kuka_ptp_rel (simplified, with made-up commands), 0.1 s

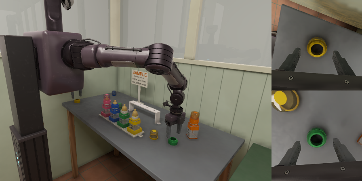R joints 97 68 -125 85 -62 5 -150, 453 -458 58, 0 0 -100, 98 -21 0, 70. L joints 102 83 -127 97 -64 -2 -156, 382 478 57, 0 1 -100, 98 19 0, 70. Torso joints 768. Base. Camera -276 -826 518, 71 65 -27, 68 -73 4

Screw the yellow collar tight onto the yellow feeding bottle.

R: PTP_REL {A1 -0.35, A2 -0.79, A3 -0.06, A4 -0.77, A5 -0.20, A6 0.36, A7 0.08}
L: PTP_REL {A1 -0.43, A2 -0.43, A3 -0.11, A4 -0.23, A5 0.54, A6 0.08, A7 0.20}
